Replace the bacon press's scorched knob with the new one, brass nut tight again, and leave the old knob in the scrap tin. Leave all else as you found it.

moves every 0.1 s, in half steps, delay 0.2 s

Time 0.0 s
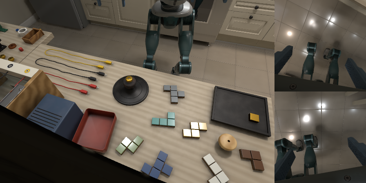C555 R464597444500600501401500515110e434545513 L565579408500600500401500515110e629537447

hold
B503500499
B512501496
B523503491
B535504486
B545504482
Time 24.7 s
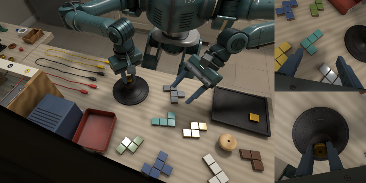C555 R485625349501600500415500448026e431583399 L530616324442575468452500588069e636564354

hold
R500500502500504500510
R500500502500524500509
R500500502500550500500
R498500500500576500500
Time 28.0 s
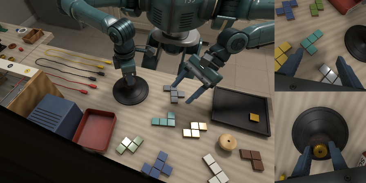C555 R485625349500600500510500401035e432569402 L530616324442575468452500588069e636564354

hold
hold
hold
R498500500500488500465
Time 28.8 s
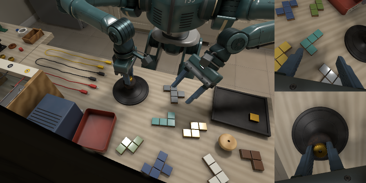C555 R485625349501600500472500404027e432568402 L530616324442575468452500588069e636564354

R500500500500394502500
R500500500500392500500
R498500500500392500500
R498500500500390500500
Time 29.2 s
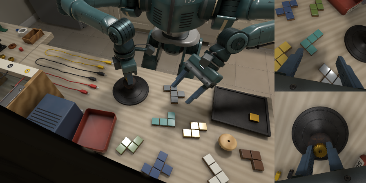C555 R485625349500600501538501408026e432570402 L530616324442575468452500588069e636564354

R498500500498390502500
R500500500498390502500
R500500500500390502500
R500500500500390500500
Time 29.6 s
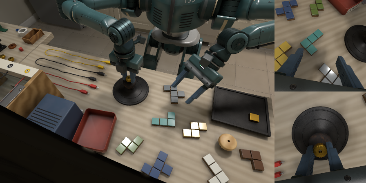C555 R485624349500600501593500463026e431573401 L530616324442575468452500588069e636564354

R498500500500392502500e498506500
R498500500500392502500
R500500500500390502500
R500500500498390502500
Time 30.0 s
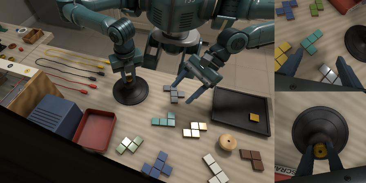C555 R485624349500600500591500541026e431576401 L530616324442575468452500588069e636564354

R500500500498390500500
R500500500500390500500
R500500500500390502500e500500500
R500500500498390502500
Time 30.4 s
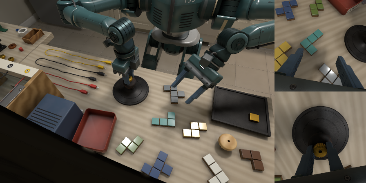C555 R485624349500600500534500594026e431578400 L530616324442575468452500588069e636564353

R500500500498390500500
R500500500500390500500
R500500500498392500500
R500500500498392500500
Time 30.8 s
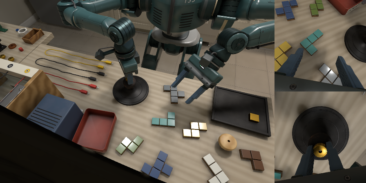C555 R485624349500600500456500590026e431579400 L530616324442575468452500588069e636564353

R500500500500390502500
R500500500500390502500
R498500500500390500500
R498500500500390500500e498500502
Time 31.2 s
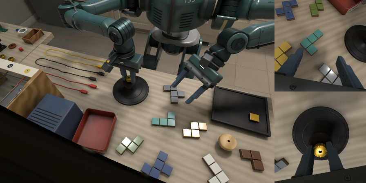C555 R485624349500600500405500531026e431581400 L530616324442575468452500588069e636564353

R498500500498398502500
R498500500498436500500
R498500500500476500500
hold
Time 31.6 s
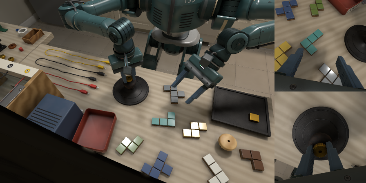C555 R485624349501600500411501455026e431582400 L530616324442575468452500588069e636564354

hold
R498500500500524500510
R498500500500550500500
R500500500500578500500
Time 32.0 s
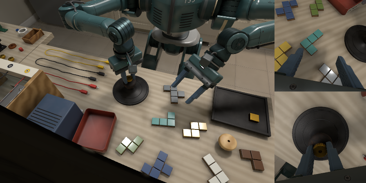C555 R485624349501600500416501446026e431583400 L530616324442575468452500588069e636564354

R502500500502596500500
R502500500502604500500
R500500500500606500500
R500500500500606500500
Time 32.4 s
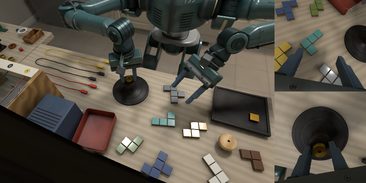C555 R485624349500600500400500494036e431582400 L530616324442575468452500588069e636564354

R500500500500606498500
R500500500500606498500e498488504
R498500500500606500500
R500500500500606500500
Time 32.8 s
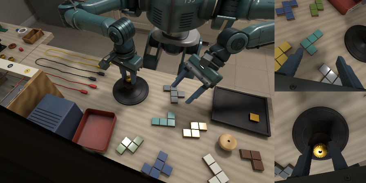C555 R485624349500600500425500566036e431581400 L530616324442575468452500588069e636564354

R500500500500606498500
R500500500500606498500
R500500500500606500500
R500500500500606500500
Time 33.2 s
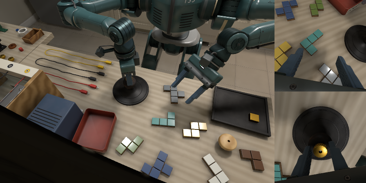C555 R485624349500600500492500600036e431579400 L530616324442575468452500588069e636564354

R500500500500606500500e500482504
R500500500500606498500
R502498500500606498500
R500500500502606498500
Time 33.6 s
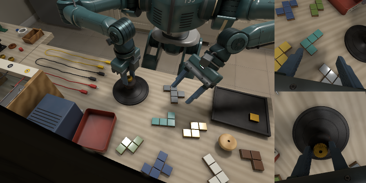C555 R485624349499600500564501577036e431577400 L530616324442575468452500588069e636564354

R500500500500606500500
R500500500500606500500
R500500500500606500500
R500500500500606498500
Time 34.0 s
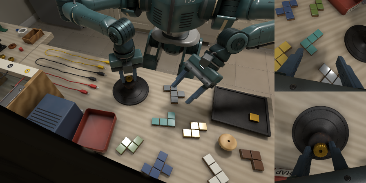C555 R485624349500600500600500509036e431574401 L530616324442575468452500588069e636564353

R500498500500606498500
R500500500502606500500e502482504
R500500500502606500500
R502500500500606500500
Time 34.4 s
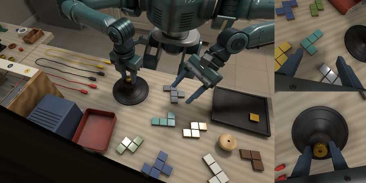C555 R485624349500600500578500437036e431573401 L530616324442575468452500588069e636564353

R502500500500606498500
R500500500500606498500
R498500500500598500500
R500500500500562500500
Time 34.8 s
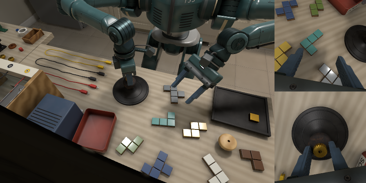C555 R485624349500600500511500401036e432570402 L530616324442575468452500588069e636564353

R502500500500524500500
hold
hold
R500500500500488500464
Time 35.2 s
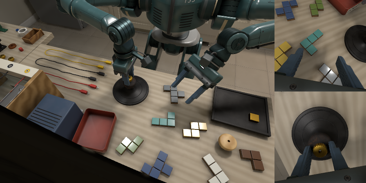C555 R485624349500600500464500407036e432568402 L530616324442575468452500588069e636564353

R500500500500472500500
R498500500500444500500
R498500500500418500500
R498500500500402502500
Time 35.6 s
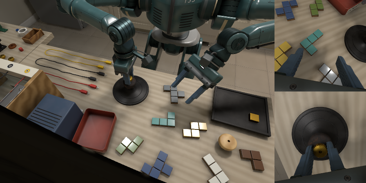C555 R485624349500600500473500404026e432568402 L530616324442575468452500588069e636564353

R498500500500394502500e500506498
R498498500500392502500
R498498500500392502500
R498498500500390502500
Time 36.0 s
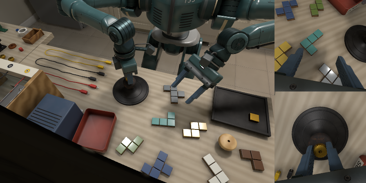C555 R485624349500600500539500408026e432571402 L530616324442575468452500588069e636564354

R498498498500390502500
R498498498498390502500
R498498498498392502500
R498498498498392502500
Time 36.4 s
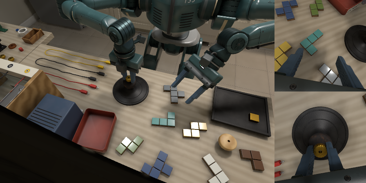C555 R485624349500600501593500464026e431573401 L530616324442575468452500588069e636564354

R500498498498390502500e500506498
R500498498498390502500
R500498498498390502500
R500498498498390502500
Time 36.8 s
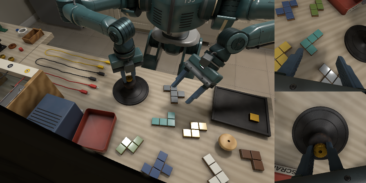C555 R485624349500600500591500542025e431576401 L530616324442575468452500588069e636564354

R500498498498392500500
R500498500498392500500
R500498500498390502500e500500500
R500496500498390502500
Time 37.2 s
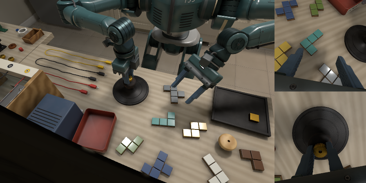C555 R485624349500600500534500594025e431578400 L530616324442575468452500588069e636564353

R500496500498390500500
R500496500500390500500
R500496500500390500500
R500496500500392500500
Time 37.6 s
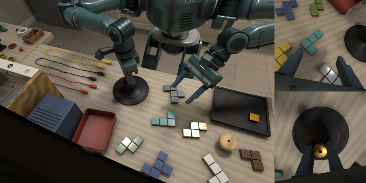C555 R485624349500600500456500590025e431579400 L530616323442575468452500588069e636564353

R500496502498392502500
R500496502498390500500
R500496502500390500500
R500496502500392502500e500500500
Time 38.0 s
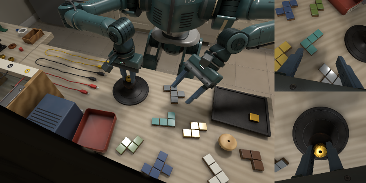C555 R485624349500600499405500531025e431582400 L530616323442575468452500588069e636564353

R500496500500398502500
R500498500500434500500
hold
R500500500500496500500
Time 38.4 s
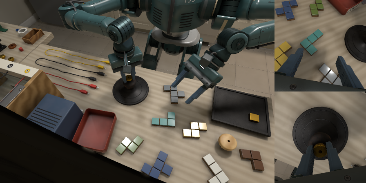C555 R485623349500600500411500455025e431582399 L530616324442575468452500588069e636564353

R500500502
R500498500
R500484500
R498468500500502500500
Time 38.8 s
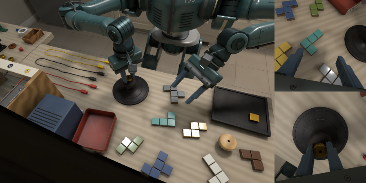C555 R485623349501600500416500445025e431583399 L530616324442575468452500588069e636564353

R488456503500506500500
R474452508500512500500 L498500502
R443462513500520500500e474468538 L489500511
R415478517500526500500e459470558 L473498524
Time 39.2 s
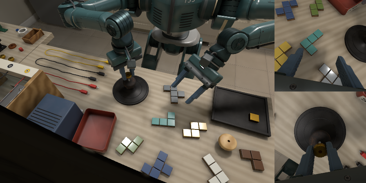C555 R484618349501600500415500447025e431580400 L530616324442575468452500588069e636564353

R397492520500530500500e454486567 L452496543
R393498522500532500500 L435496560500502502500
R391500522502532502500 L426498570
R391500522502532502500 L422498573
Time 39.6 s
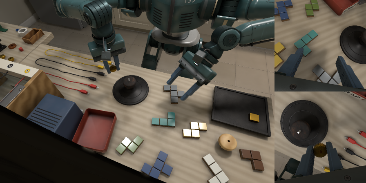C555 R468612352501600500407500463025e423575410 L525616328442575468452500588069e631561351

R393500522500532502500 L420498575
R401500520500530500500 L420500571e395468490
R425498514500524500500 L421508559e393478494
R451500511500516502500 L424518544502500502500e401494494
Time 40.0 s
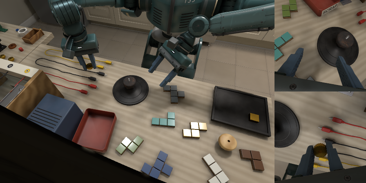C555 R445612356500600500401500486025e416577423 L508615343441574468453500588069e612555346

R476500505 L443526521
L466524504
L486516497
L496506498
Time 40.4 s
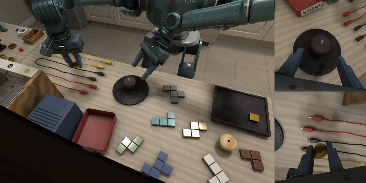C555 R433612359499600500400499498025e414578428 L493619353441574469453500588069e592553345

hold
hold
hold
L494508492
L483518487
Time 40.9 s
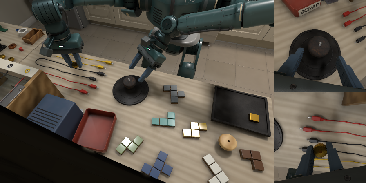C555 R433612359499600500400499498025e414578428 L491621352441574469453499588069e590554344

L477528481500500498500
L475532481
L475528481
L479522485
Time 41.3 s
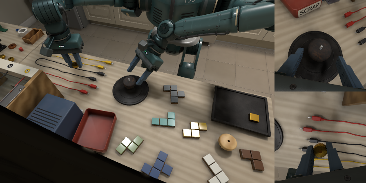C555 R434612359499600500400499498025e414578428 L488624350441574469453500588069e587556343

L487514491
hold
hold
hold
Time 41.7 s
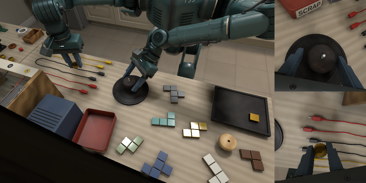C555 R434612359499600500400499498025e414578428 L484629347441575469453500588069e583560342

hold
L498498502500500500460
L496498504500500500460
L496500502500500500460
L498500500500500500460
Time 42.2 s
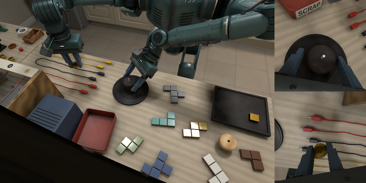C555 R434612359499600500400499498025e414578428 L484629347441574469453500588062e583560342

L500500500500500500490
L500500500500500500490
L500500500500500500490
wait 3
L500486500
L500468500
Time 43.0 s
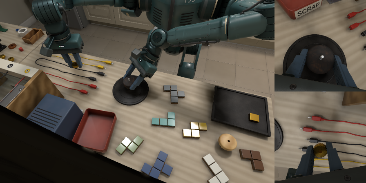C555 R434612359499600500400499498025e414578428 L483629347441574469453500588052e582560342

L500452500
L500444500
L500440498
L496442494
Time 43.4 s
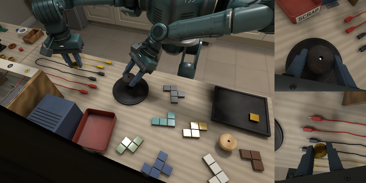C555 R434612359499600500400499498025e414578428 L483622347441574469453500588052e584557343

L483458475500498500500
L467478452
L452498431500498500500e466516498
L443510415500496500500
